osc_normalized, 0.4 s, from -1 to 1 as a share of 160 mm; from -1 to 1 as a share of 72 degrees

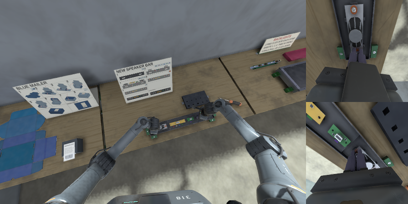R 425 -403 38, 0 0 -100, 94 -35 1, 8. L 348 -20 37, 0 0 -100, -100 5 0, 8. Base. Head -4 68. Camera 217 -4 946, 37 -3 -93, -7 -100 0

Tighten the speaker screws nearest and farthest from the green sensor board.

[0.000, -0.003, 0.001, -0.001, 0.000, -0.239, 1.00, -0.003, -0.002, 0.000, 0.000, 0.001, -0.179, 1.00, 0.000, 0.000, 0.000, 0.000, 0.000]
